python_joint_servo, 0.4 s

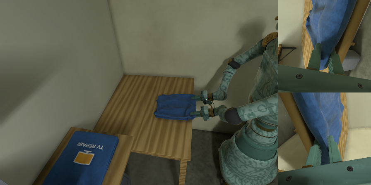R joints 38 29 -90 89 -14 -83 42, 497 -149 28, 93 -7 -35, 35 -1 94, 15. L joints 60 5 -125 77 15 -98 68, 499 29 29, 94 0 -33, -33 0 -94, 15. Torso joints 400. Base. Camera 547 950 1042, 27 -72 -64, -96 -25 -12
right.servo_j([0.668, 0.509, -1.570, 1.555, -0.251, -1.446, 0.738])
right.gripper.move(0.015)
left.servo_j([1.056, 0.091, -2.180, 1.352, 0.263, -1.715, 1.192])
left.gripper.move(0.015)
torso.move(0.400)
base.move(0.000, 0.000, 0.000)

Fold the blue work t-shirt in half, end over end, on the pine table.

right.servo_j([0.668, 0.508, -1.570, 1.550, -0.253, -1.443, 0.739])
right.gripper.move(0.007)
left.servo_j([1.055, 0.090, -2.181, 1.349, 0.262, -1.713, 1.191])
left.gripper.move(0.007)
